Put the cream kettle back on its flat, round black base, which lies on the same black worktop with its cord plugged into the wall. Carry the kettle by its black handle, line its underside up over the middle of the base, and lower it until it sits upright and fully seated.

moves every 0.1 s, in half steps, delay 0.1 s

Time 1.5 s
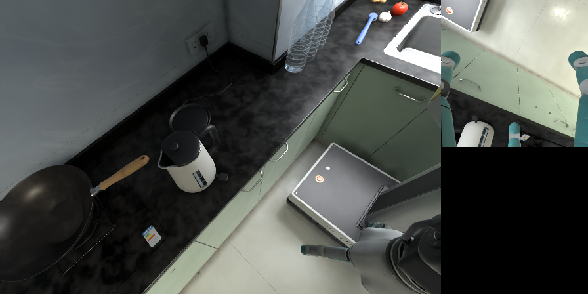C560 R546614250501600500429500429142t500418647i571541647m429541647e565552267

hold
R491500513494500500500
R477498530486500498500
R458496556474500499500
R441492573469500502500
R430488585468500507500
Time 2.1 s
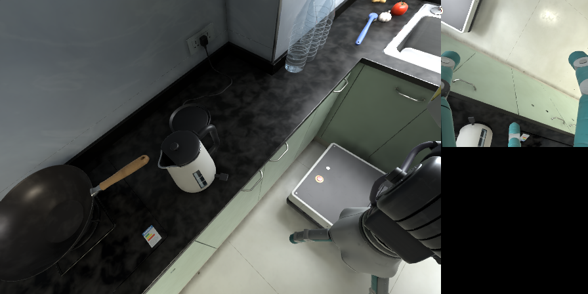C560 R538613259500599484429489430142t500418647i571541647m429541647e560552283

R427486585470500511500
R426484584474502512500
R427484585478504513500
R427484585483504514500
R430486588486504517500
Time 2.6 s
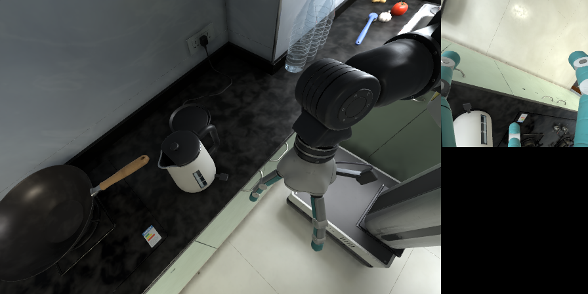C560 R521610278492593464430469436142t500418647i571541647m429541647e551552306

R433488588489504517500
R436490590493504515500
R438490591495504515500
R441492594498504514500
R447494596500502513500
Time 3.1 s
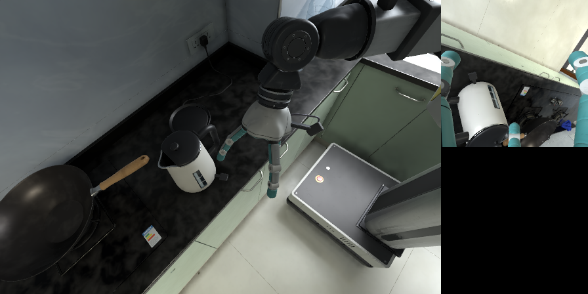C560 R504606301478588457433454441142t500418647i571541647m429541647e543552328

R451496600504502511500
R456498601505502510500
R457500603506502508500
R459500604506502508500
R460500605508502506500
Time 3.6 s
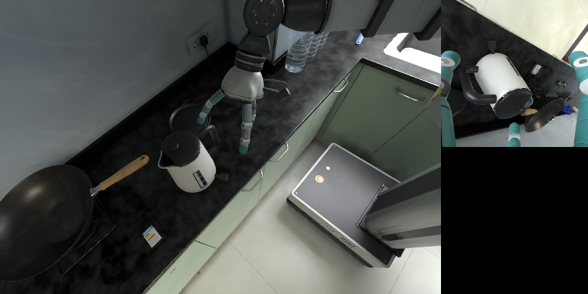C560 R492606327470586459437450441142t500418647i571541647m429541647e536552348

R468500596508502506500
R472500582506502505500
R481500563505502504500
R485500545503500503500
R491500526503500503500
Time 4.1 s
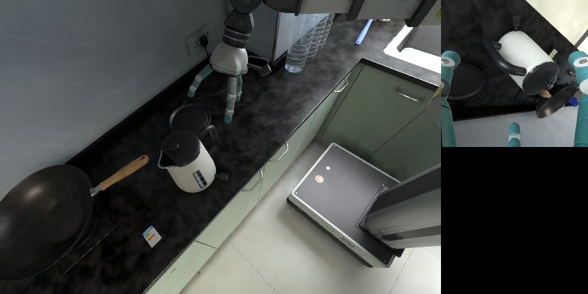C560 R484606348466587464438450439142t500418647i571541647m429541647e531552365

hold
R500500503
hold
hold
R500502500
R500508500e500510500
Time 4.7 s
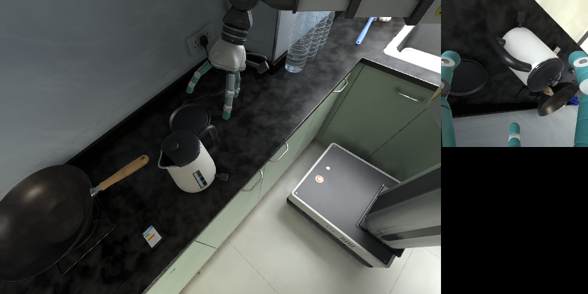C560 R483606350465587465439450439142t500418647i571541647m429541647e530552367

R500522500e500522500
R500536500e500536500
R500550500e497544497
R500560500e495548496
R500560500e495548496
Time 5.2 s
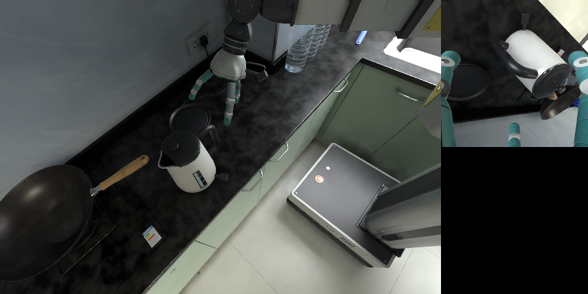C560 R483613350465587465439451438142t500418647i571541647m429541647e530559367

R500558500e497548497
R500556500e498548499
R500558500e498548499
R500558500e498548499
R502556501e500548500
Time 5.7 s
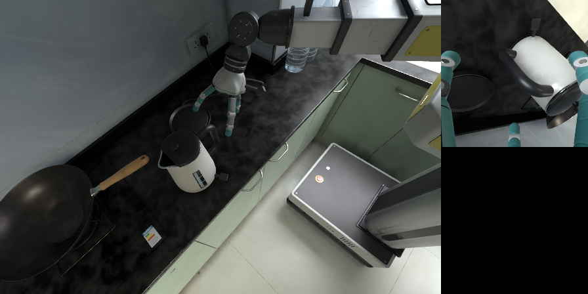C560 R483626350466588466438452438142t500418647i571541647m429541647e529571367

R502556501e500548500
R500556500e500548500
R500550500e502548501
R500538500e505542504
Re505524504
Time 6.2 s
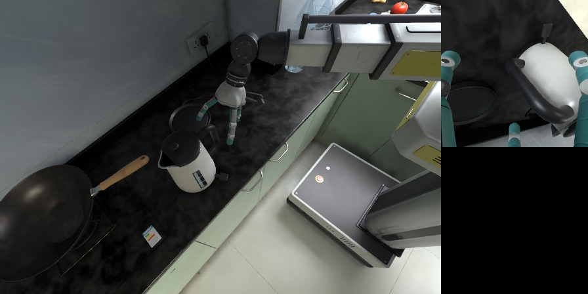C560 R483639350465587465438451438142t500418647i571541647m429541647e530584367

R500504500
hold
hold
hold
R485500487
R470500474499500502500
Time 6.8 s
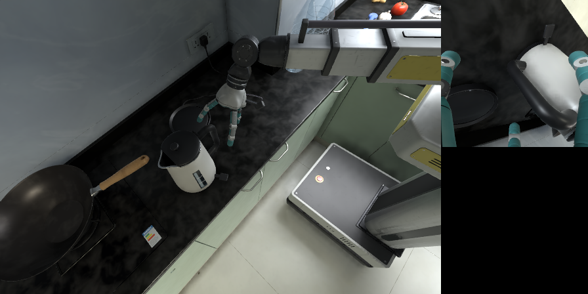C560 R483640350465587465439450439142t500418647i571541647m429541647e530586367

R454500461
R453498457
R458498459
R466498466
R477500478
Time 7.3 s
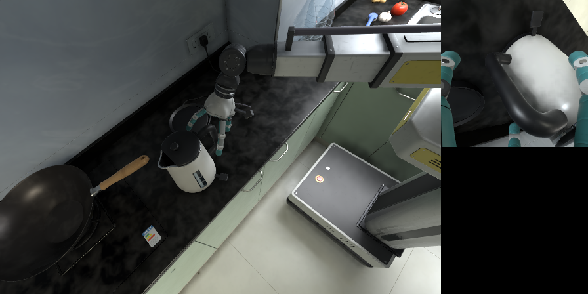C560 R474640341465586464439450439142t500418647i571541647m429541647e521586360

R486500485
R495500493
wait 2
R500500500t500501499i499499499m501499499
Rt500499499i490494503m510494503
Rt500500499i483490505m517490505
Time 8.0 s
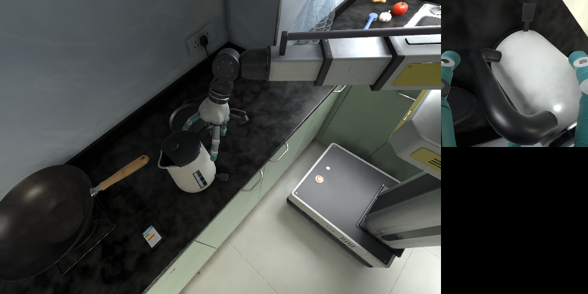C560 R470640338464586464439450439142t500418646i570541647m430541647e518586357

Rt500503500i483490504m517490504
Ri483490503m517490503
Rt500504500i483490501m517490501
Rt500505501i483490500m517490500
Rt500507501i483490499m517490499
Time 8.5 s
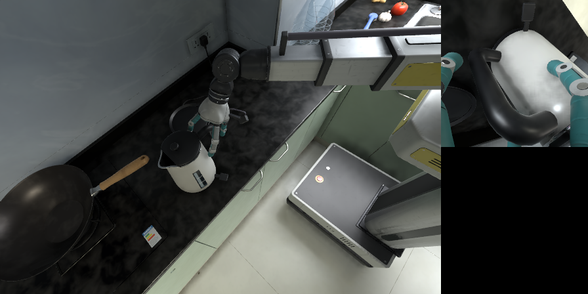C560 R470640338464586464439450439107t500422646i546526652m454526652e518586357

Rt500509501i483490498m517490498
Rt500510500i483491496m514492497
Ri484491495m509495496
Ri484491494m506497497
Rt500502500i485491493
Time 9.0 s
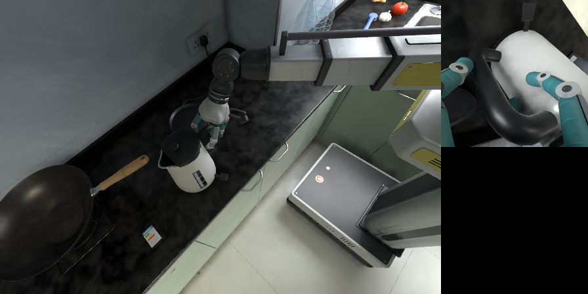C560 R470640338464586464439450439061t500435647i520512648m477513649e518586357

Rt500501500i485492492
Rt500499500i486492491
Rt500497500i487492490
Rt500496500i488493489
Rt500500499i488493488
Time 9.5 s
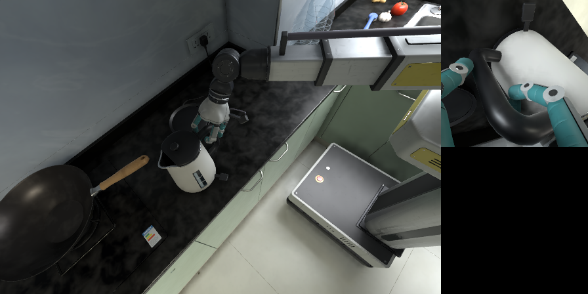C560 R470640338464586464439450439046t500434647i498499636m480512647e518586357

Rt500513500i493496491m508495500
Ri491495488m515491493
Rt500514500i494496490m515491492
Rt500519499i494497489m514492491
Rt500525498i494495488m513492490
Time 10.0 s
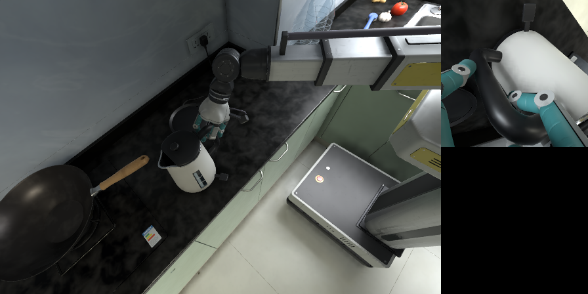C560 R470640338465587464439450439043t500438646i484492620m493504642e518587357

Rt500524500i494494486m513493489
Rt500522500i494492485m512493488
Ri495492486m512493488
Ri495492487
hold
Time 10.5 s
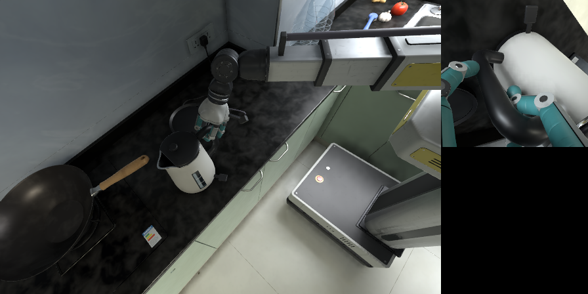C560 R470640338466587465438451438038t500442647i482493617m502498635e517586357

hold
R500490500
R500478500e508484506
R500460500e509468508
R502444501e509456508
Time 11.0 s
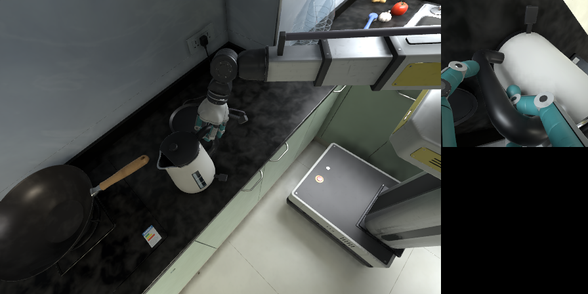C560 R470640338466588466438452438039t500442648i482492617m503497634e517585357

R503440503e509450508
R503446500e509454508
R504452501e510470506
Re511488509
R503484503494500508500e515502513
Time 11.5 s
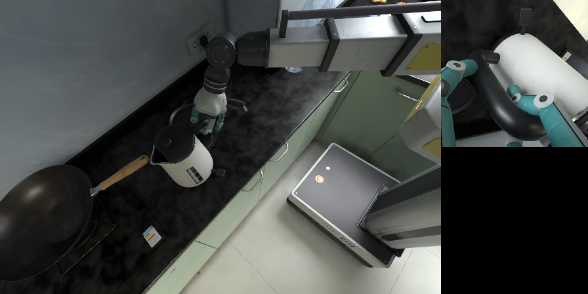C560 R470628338467588466438452438040t500440647i482493618m503497635e516573356

Re509510508
hold
R504490501494500508500
hold
R505490512492502509500
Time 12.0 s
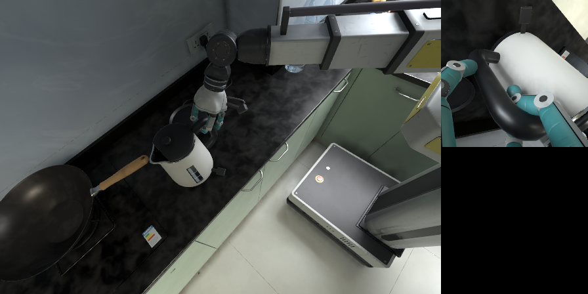C560 R470628338466587465438451438040t500440647i482493618m503497635e517574357

R504488527492506509500
R506486545492512509500
R506486558492518509500
R507484575491522511500
R507482587492526512500
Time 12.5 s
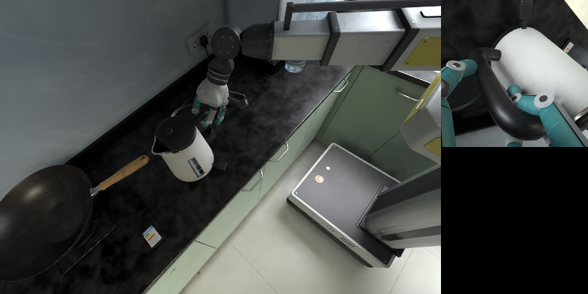C560 R470627346461586466435448444040t500440647i482493618m503498635e520575363

R505484596492530512500
R502488596495532509500
R497490592496530507500
R497490587496528507500
R498488577496524507500
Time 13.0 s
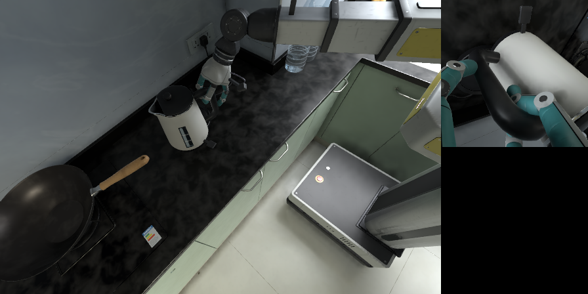C560 R470626369451584476425446463040t500439647i482493618m503498635e525575378

R497490566496522507500
R497490553498518509500
R499488538498514509500
R502488525
R501488514499504507500
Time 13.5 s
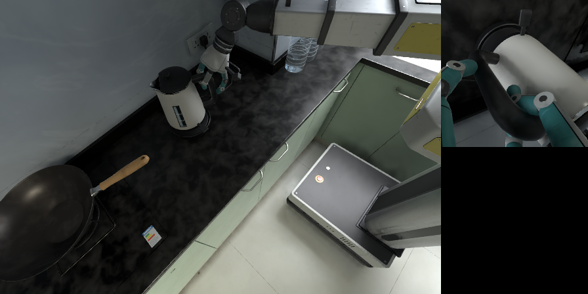C560 R468626385448584484419445477040t500440647i482493617m503497635e525575387

hold
R504490501
R506488500501500508500
hold
R503488500499500510500
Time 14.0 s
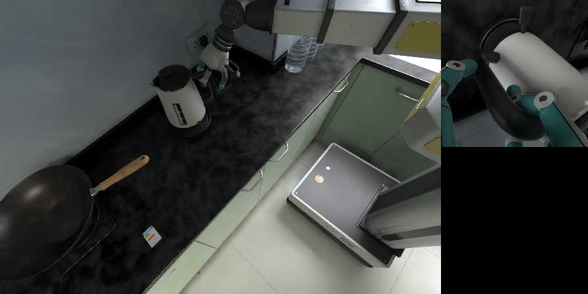C560 R468626387448584485419446478040t500439647i482493618m503497635e525575388

R503488500499500510500
hold
R504494498
R503506500e507516501
R503522500e507532501
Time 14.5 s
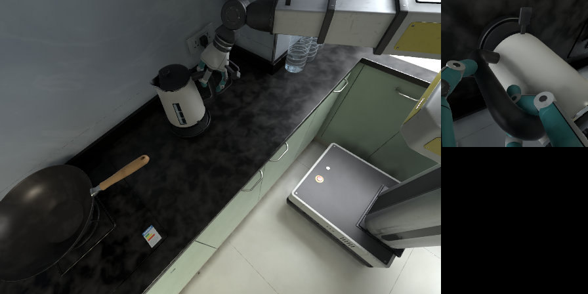C560 R468627387447584486419445478040t500439647i482493618m503497635e525575387

R504532501e507542501
R504532501e507542501
R504520501e507530501
R503504500
hold
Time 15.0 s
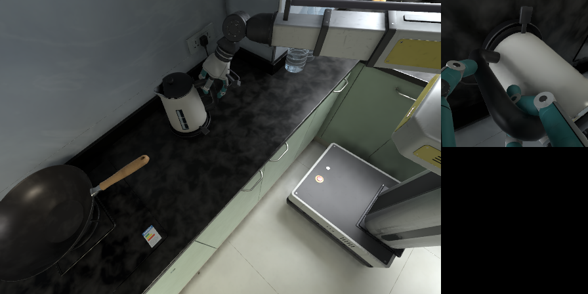C560 R468635387447584486419445478040t500440647i482492617m503497635e525584387

hold
R501490498t500515501i499497499m505499498
Rt500489498i507505511m487509509
Rt500480494i510506513m488508508
Rt500477492i511506513m485508509
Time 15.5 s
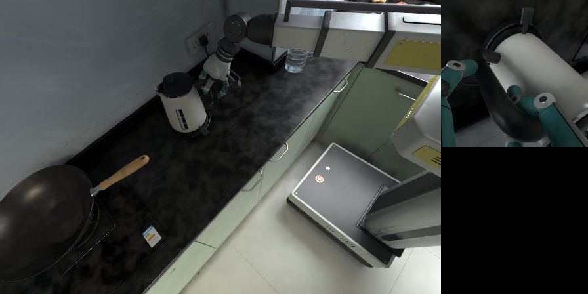C560 R468635387446583486420444478038t500439647i482494620m500500638e525584388

R503502500503500497500t500481492i512506512m485509507
R500504500502500494500t500487496i513506511m484509506
Rt500489498i515506510m484509505
R500500500t500490498i515506509m483509503
Rt500490497i516507508m483510502
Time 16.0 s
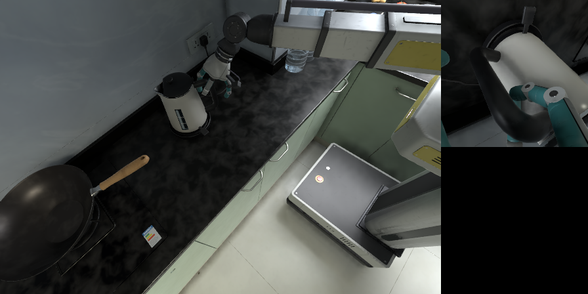C560 R468635387447584486419445478066t500409638i501503639m476514650e525584387

Rt500494498i516508507m483510501
Rt500499500i516509506m483510500
Rt500498499i516509504m483510498
Rt500497499i517509503m483510497
R500496500i517509502m484509496
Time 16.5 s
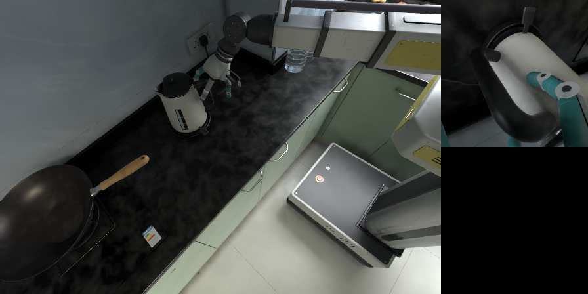C560 R468635387447584486419445478109t500400636i525515650m450529651e525584387

R500486500t500496498i517510501m488507497e500486500
R500472500t500494496i517510499m491505498e500472500
R500458500t500496497i517510498m494503499e502460501
R500444500i517510497m496502499e506454502
R502438501t500501500i515509496m498501499e509452502
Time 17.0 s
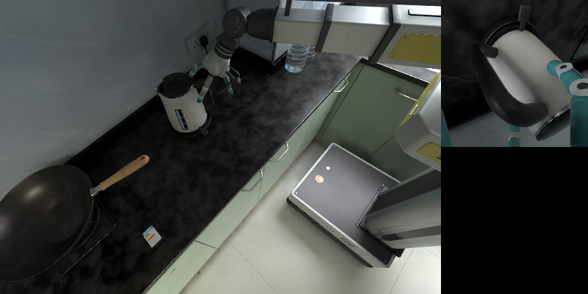C560 R468631387447584486419445478142t500392631i551530651m431540647e525579387

R502440501t500502501i512507497e507452501
R500442500t500502501i509505497e504452501
R500442500t500503501i506503498e502452501
R500444500e502452501
R500446500e500452500
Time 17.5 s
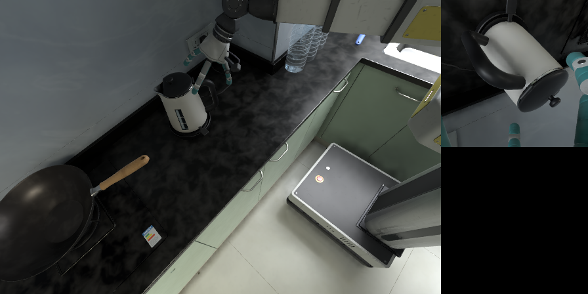C560 R468617387445582486421443478142t500394633i569540647m429541646e526567387

R500444500e500452500
R500446500e500452500
R500452500e497452500
R500466500e493462499
R500482500e496480499
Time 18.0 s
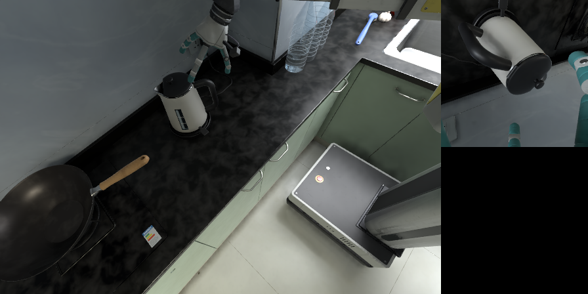C560 R468605387446583486420444478142t500396633i571541646m429541646e525554387

R500496500
hold
hold
hold
hold
